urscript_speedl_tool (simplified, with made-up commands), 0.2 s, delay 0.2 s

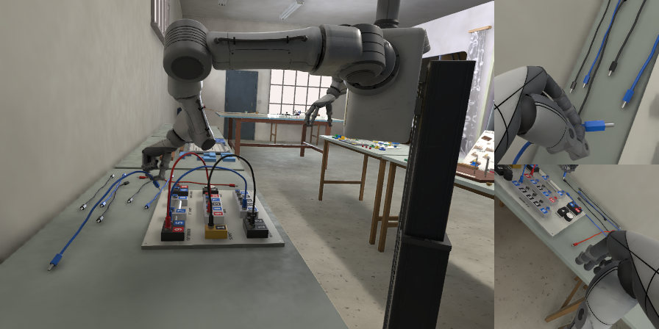R 359 98 1567, 0 100 0, -93 0 -37, 104, tips 9 -10 133, 25 112 135, 7 113 135, -11 113 131. L -295 274 1031, -15 96 -24, 92 5 -39, 0, tips 18 -43 122, 19 -58 123, 7 -49 67, -11 -46 60. Base. Camera 400, 1 20 98, 100 -5 0

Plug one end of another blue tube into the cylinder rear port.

right: speedl(in_tool([-0.002, -0.001, 0.001, 0.00, 0.00, 0.00]), a=5)
right: rq_move(0)
right: set_thumb([0.000, 0.000, 0.000])
right: set_index([0.000, 0.000, 0.000])
right: set_middle([0.000, 0.000, 0.000])
right: set_ring([0.000, 0.000, 0.000])
left: speedl(in_tool([0.114, 0.003, -0.100, 0.25, -0.88, 0.27]), a=5)
left: rq_move(255)
left: set_thumb([0.000, 0.000, 0.000])
left: set_index([0.000, 0.000, 0.000])
left: set_middle([0.000, 0.000, 0.000])
left: set_ring([0.000, 0.000, 0.000])
set_base([0.000, 0.000, 0.00])
